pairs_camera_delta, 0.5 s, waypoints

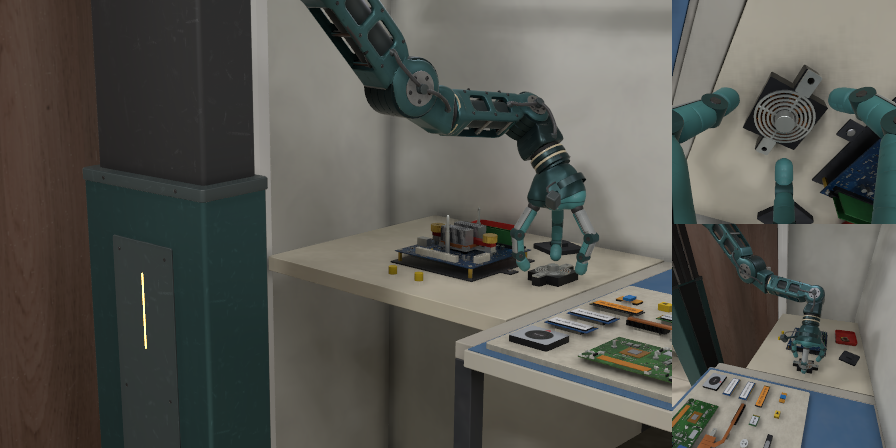R 359 59 1765, 0 97 23, -71 -16 69, 85, tips 0 -51 153, 44 25 152, -44 25 152. Base. Camera 496, -1 -97 -23

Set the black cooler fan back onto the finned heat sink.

position x=+0 y=+18 z=+5 rotation rx=+0.0 ry=+0.2 rz=+0.0 grip=-1 thumb thumb_x=+0 thumb_y=+1 thumb_z=+0 index index_x=-1 index_y=+0 index_z=+0 middle middle_x=+1 middle_y=+0 middle_z=+0
